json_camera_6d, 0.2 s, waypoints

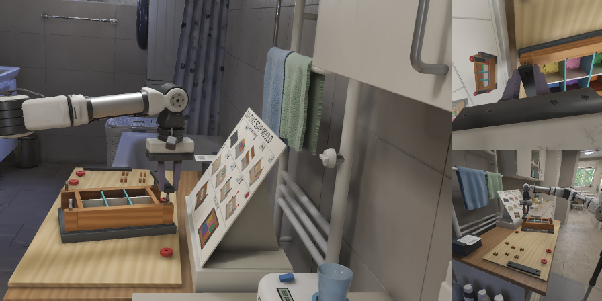R -145 89 1278, -7 97 25, -93 2 -36, 25. Camera 552, 7 -97 -25
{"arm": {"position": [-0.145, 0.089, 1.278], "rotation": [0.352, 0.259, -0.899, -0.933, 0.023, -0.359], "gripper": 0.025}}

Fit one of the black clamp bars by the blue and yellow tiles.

{"arm": {"position": [-0.145, 0.097, 1.280], "rotation": [0.352, 0.260, -0.899, -0.933, 0.023, -0.359], "gripper": 0.000}}
